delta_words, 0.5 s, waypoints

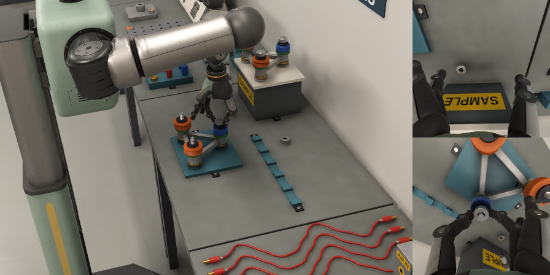R -14 951 1513, 1 100 1, -85 0 52, 23, tips 0 -21 145, 23 83 143, 0 20 147, -23 77 145. L -11 971 1774, 1 100 0, -14 0 99, 126, tips 0 76 145, 23 -102 129, 0 -74 147, -23 -102 130. Base. Camera 1067, -3 56 83, 100 6 0

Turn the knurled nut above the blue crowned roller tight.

R away 1 cw 45 close 15t500516494i500501500m500478491r500500500 L right 0t500500500i500500501m500500500r500500500 B500500500
